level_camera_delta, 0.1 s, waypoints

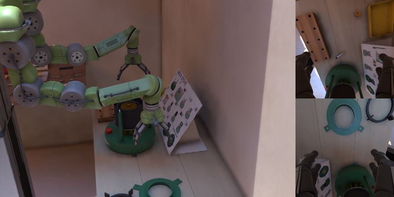R 0 846 1187, 0 100 0, -98 0 -21, 126, tips 19 -72 147, 18 71 147, -18 71 147, -18 -71 147. L -95 812 1719, 0 100 0, 100 0 -5, 126, tips 18 86 139, 18 -86 139, -18 -87 139, -18 86 139. Base. Camera 1034, -1 48 88, 100 2 0

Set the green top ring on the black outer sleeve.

R497499498500500500500t500503500i500499500m500499500r500500500 L497499500500498500500t500500500i500500500m500500500r500500500 B500500500
